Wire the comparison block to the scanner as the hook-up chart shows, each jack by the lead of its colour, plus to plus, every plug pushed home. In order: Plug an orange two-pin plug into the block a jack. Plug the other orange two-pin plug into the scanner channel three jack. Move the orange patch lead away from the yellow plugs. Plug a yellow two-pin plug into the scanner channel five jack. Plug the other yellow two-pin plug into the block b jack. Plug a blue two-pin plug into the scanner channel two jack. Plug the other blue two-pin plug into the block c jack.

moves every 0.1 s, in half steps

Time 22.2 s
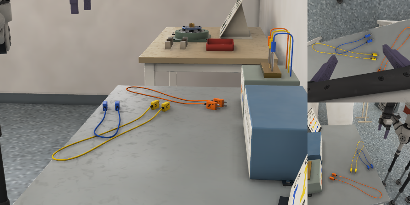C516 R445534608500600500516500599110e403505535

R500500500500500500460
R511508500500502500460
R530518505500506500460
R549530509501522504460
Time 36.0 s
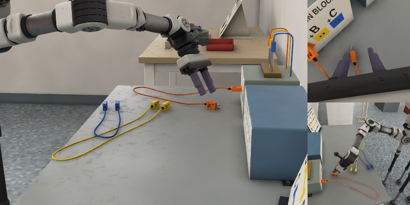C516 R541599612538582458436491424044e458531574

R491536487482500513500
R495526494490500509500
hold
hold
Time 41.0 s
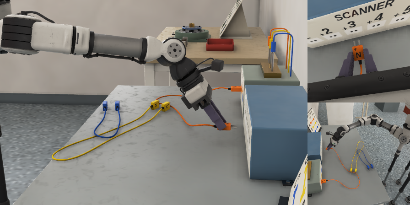C516 R544600540558581491486500401024e422539531

hold
hold
R503500500
R506498500
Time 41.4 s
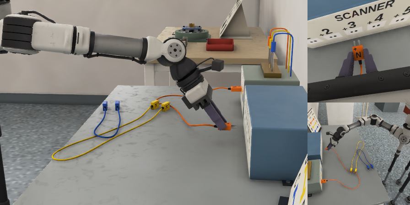C516 R544600540558581491486500401024e422539532

R510496499500498500500
R513496499
R513498499
R511500500
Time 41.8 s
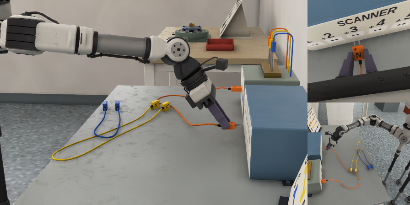C516 R547600540558581492486500401024e424539533

R511500498
R511500498
R511500498
R510500499
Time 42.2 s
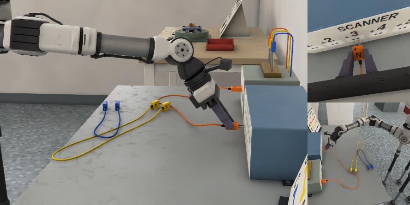C516 R549600539558581492486500401024e426540534

R511500500
R513500499
R511500498
R511500498
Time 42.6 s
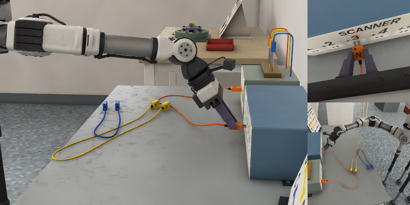C516 R551600539558581492486500401024e428541535

R514500498
R517500498
R516500499
R517500498
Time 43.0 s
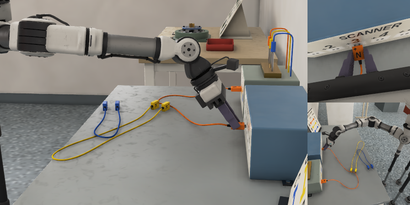C516 R553599539557582492486500401024e430542536

R520500498
hold
hold
R503500500
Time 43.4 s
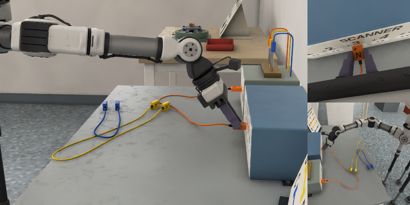C516 R553599538557582492486500401024e431542537

R496500501
hold
R496500501
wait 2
R500500500
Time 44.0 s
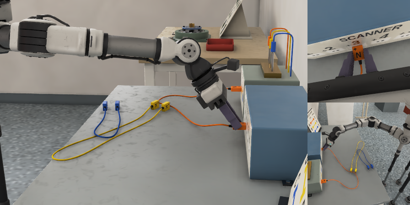C516 R553600538558581492486500401024e430542536

hold
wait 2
R500500500500500500520
hold
hold
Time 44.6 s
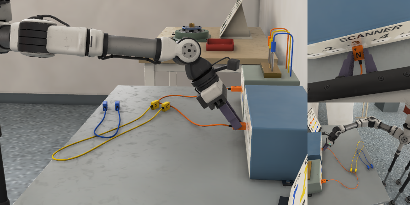C516 R553600538558581492486500401024e430542536

hold
hold
hold
R496494501
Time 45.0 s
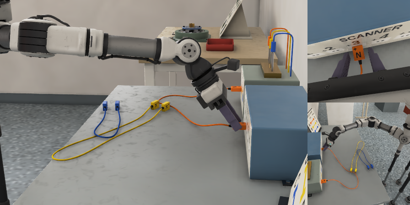C516 R553600538558581492486500401044e430542536

R486478505
R470462517500498500500
R456454541500494503500
R445458570502484509500
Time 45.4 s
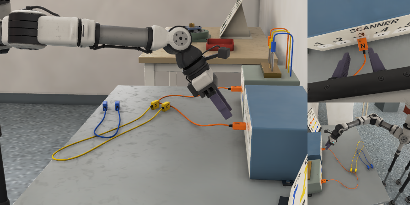C516 R546592545557582493489499401044e425536534

R437472594502466520500
R435488606500452527500
R437498612497444530500
R436504613494440532500
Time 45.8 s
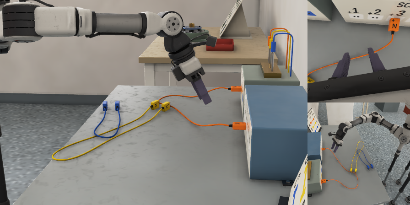C516 R533590566541591509523499403044e423532533

R436504613492440532500
R437504612487440531500
R438504609486442529500
R438504606482442528500
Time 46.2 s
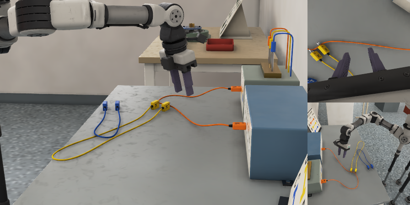C516 R520591589517598512561499421044e430529539

R439502605479442525500
R441506601479446522500
R450518590484460515500
R462530571490474509500
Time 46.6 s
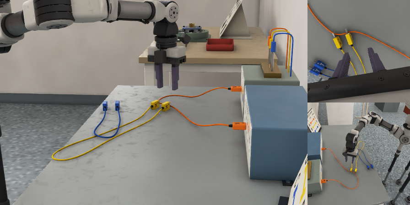C516 R508593608502600501584499446044e439526548

R476536541
R489532518499496501500
R498518504
hold
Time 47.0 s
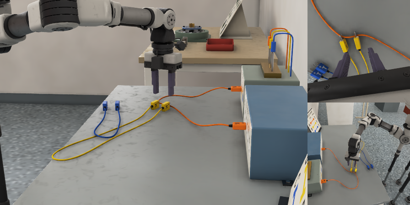C516 R506599612500600500586500449044e442527551

hold
R501518499501500501487
R501538499
R501552499500500500500
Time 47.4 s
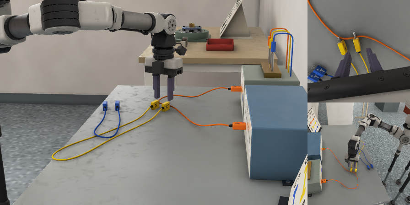C516 R506604612500600500586501449031e443529551

R500552500
R498544504
R502532511
R510518523
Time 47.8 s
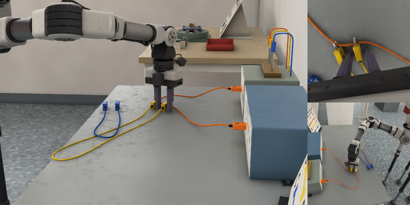C516 R507612613500600500586500449031e444534551

R518506535
R524500543
R526500546
R524500541
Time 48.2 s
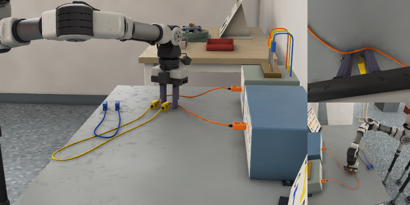C516 R512612622500600500586500449031e450536558

R519496532
R509478516
R503458503506500497500
R498448489526500484500
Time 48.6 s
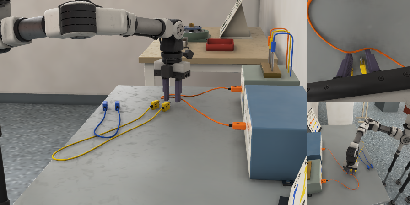C516 R513606625502600503586500449031e452534561

R495450477546500474500
R490460463558500466500
R488472457558500466500
R486482456546500474500
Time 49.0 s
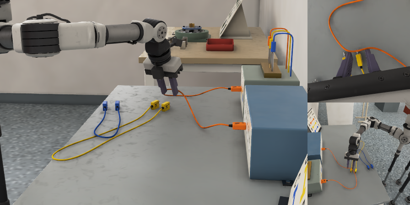C516 R511599617524588540586500449031e432542538

R489486461530500483500
R492492477516500491500
hold
hold
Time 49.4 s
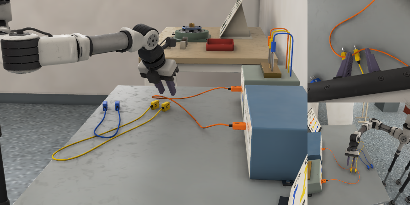C516 R510597613529582549586500449031e422549530

hold
hold
R487508498484500509539
R475512496468500519500
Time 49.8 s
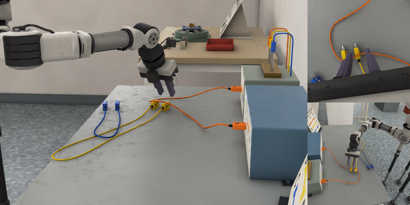C516 R508598613526587543586500449031e423547531

R466514496456500527500
R465514492451500529500
R466518490449500531500
R471520492452500528500
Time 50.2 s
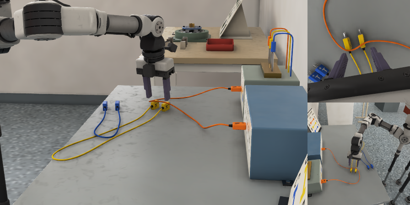C516 R501602611506599510586500449063e434532541

R483530496468500519500
R494538503486500508500
R508532517
R518516535
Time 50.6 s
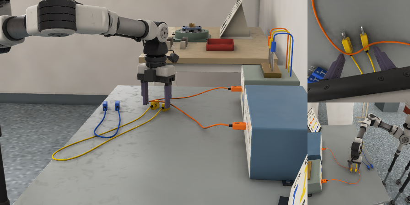C516 R501608613500600500586500449070e441530548

R525510548
R529512549
R529516549
R529516549
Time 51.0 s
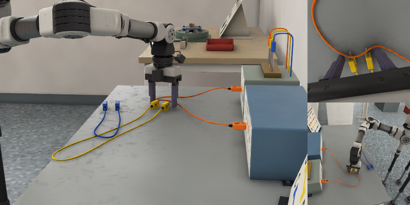C516 R507611624500600500586500449070e448533556

R528512551500500500500
R528506551
R526502546
R524500541
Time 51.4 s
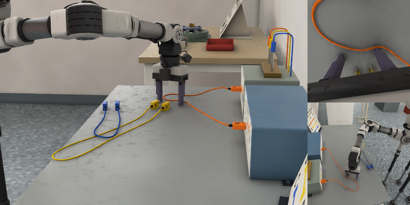C516 R513612633500600500586500449070e455536566

hold
R499500501
R487500477
R479498462
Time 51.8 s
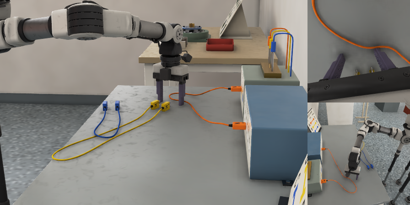C516 R512612632500600500586500449070e455536567

R476498457
R478498461
R485498475
hold
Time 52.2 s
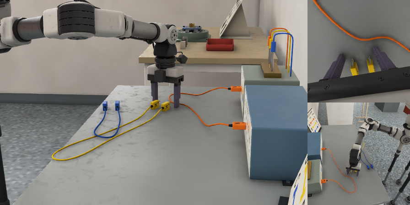C516 R508612626500600500586500449070e451534560

hold
R500500500
R500496500500500500480
R500480497
R500460497501500499500
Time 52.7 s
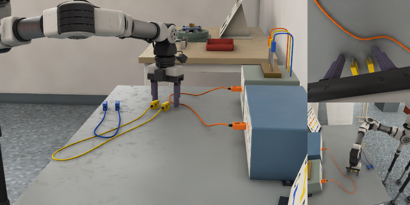C516 R508610626500600500586500449070e451534559

R502444493510500493500
R503438486523500487500
R507446478539500478500
R507462469552500471500
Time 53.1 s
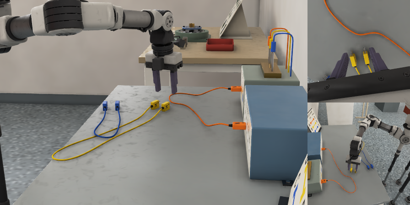C516 R509598623509598515586500449050e442531549

R507478461555500468500
R507488458554500470500
R506504465535500479500
R502518473516500491500
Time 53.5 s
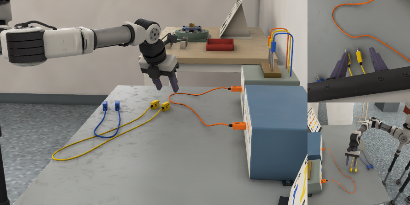C516 R510595615528584547586500449050e423547531

R500516489
R500508494
hold
hold
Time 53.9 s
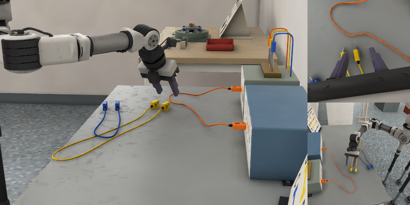C516 R510597613529582549586500449050e422549530

R503516500499500501485
R507530502
R507540502
R506536500500498500500
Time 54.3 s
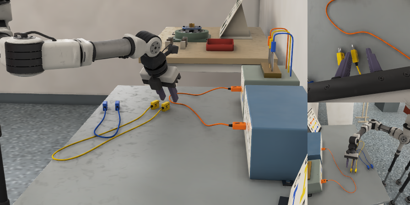C516 R511604613528583548586500449035e423552531

R501524499
hold
hold
hold
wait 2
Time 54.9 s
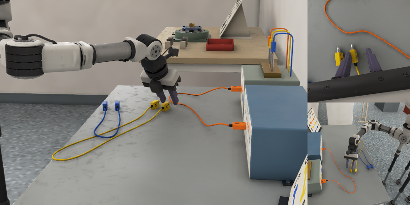C516 R511605613528582549586500450035e423553531

R493506504
R486504508
R480506511
R481510509
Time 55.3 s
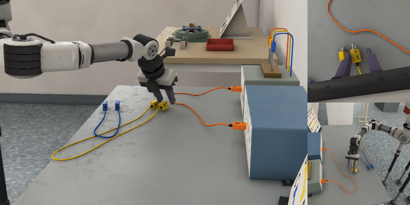C516 R508605615528583549586500450035e422553531

R484514506
R490518501
R494522500
R497524500
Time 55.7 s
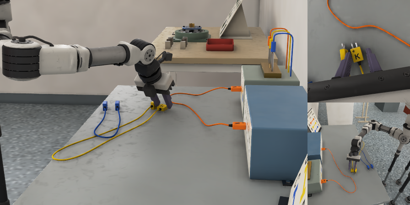C516 R506609616528583549586500450035e421554530

R497516500
R500506500
hold
hold
R500500500500500500465
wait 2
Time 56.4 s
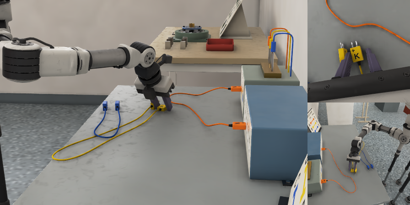C516 R506610616528583549586500450035e421555530

hold
hold
hold
R500498500
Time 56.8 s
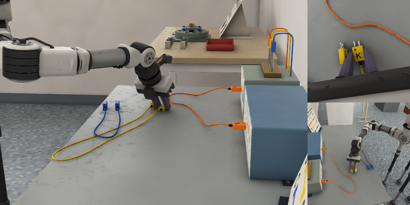C516 R506610616528583549586500450024e421555530

R500480500
R500460497500502500500
R505440482500504500500
R509434459500508500500
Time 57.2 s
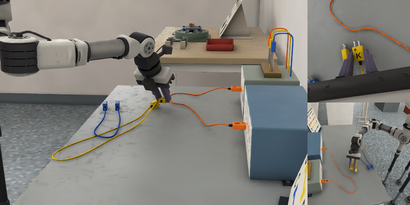C516 R507601613529583548585500448024e420551529

R517446424501520499500
R524466396501534499500
R528484377501542499500e446490477
R528492371500546500500e448492480
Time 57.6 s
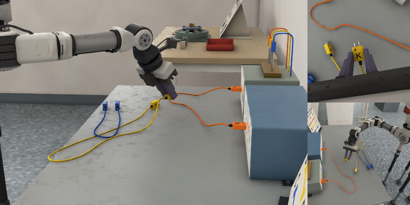C516 R512595591540582540570500429024e411547525

R529496367500548500500
R528498368499548499500
R527500367499546499500
R527500367499546499500
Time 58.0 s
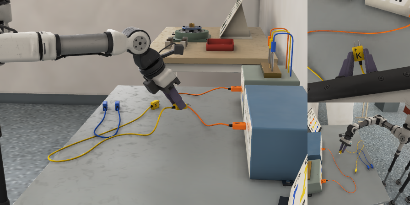C516 R518594563552582524542500409024e403545522

R527498367499548499500
R525496365499548499500
R525496365499548499500
R525500368499546499500
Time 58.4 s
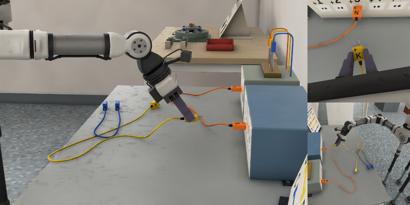C516 R523594535557582505509500400024e400542522

R532502378499542499500
R540506393499534499500
R557518420499522499500
R571528448499512499500
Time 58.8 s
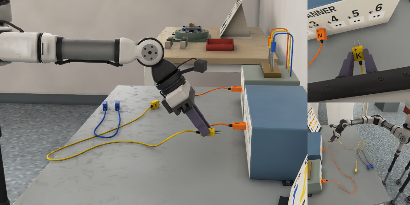C516 R533596515558581493488500401024e407544524

R566528474
R550520489
R527510500
R511504503500500500500
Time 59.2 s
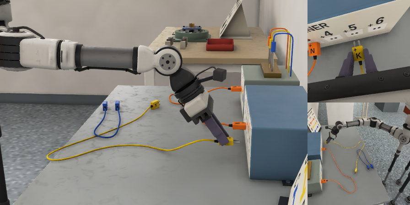C516 R542600512558581492487500401024e419548529

R501500501
hold
hold
hold
R501500501
hold
R501500501
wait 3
R503498500
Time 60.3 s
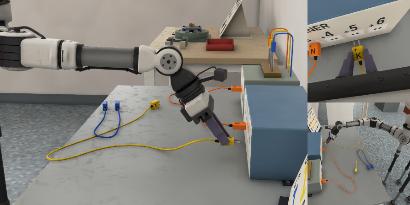C516 R542600512558581492486500401024e419548529

R507498499
R511498498
R511498498
R511498498
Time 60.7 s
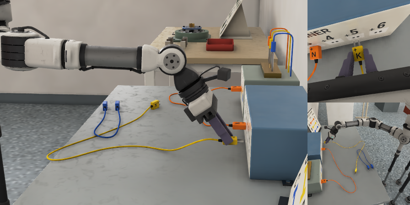C516 R544599512558581492487500401024e421548530

R510500499
R511500500
R511500498
R511500498
